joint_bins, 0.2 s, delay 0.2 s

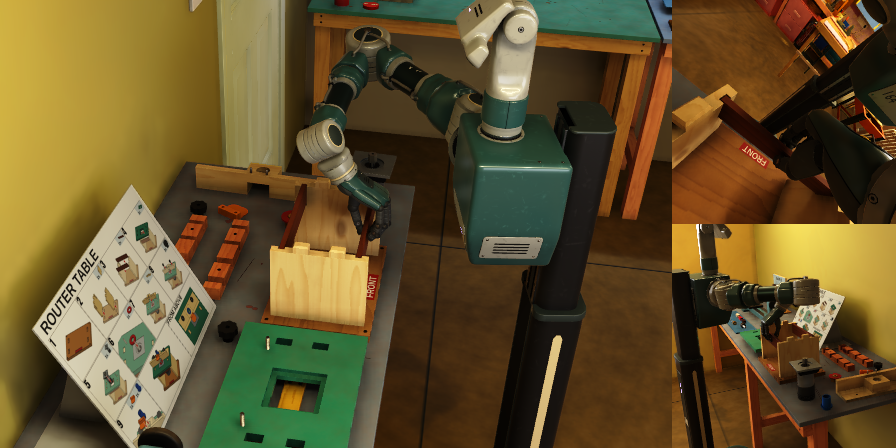R joints 100 58 -108 133 122 -86 -107, 258 -149 160, 3 4 -100, -100 7 -3, 6, tips 15 35 124, 21 56 125, 5 55 124, -12 55 121, -28 54 109. Torso joints 691. Base. Camera 388 1389 1172, -4 -84 -55, -100 2 3

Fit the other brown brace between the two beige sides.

129 127 129 129 129 128 130 18 128 118 131 128 134 130 128 131 128 128 130 129 128 129 128 128 128 128 128
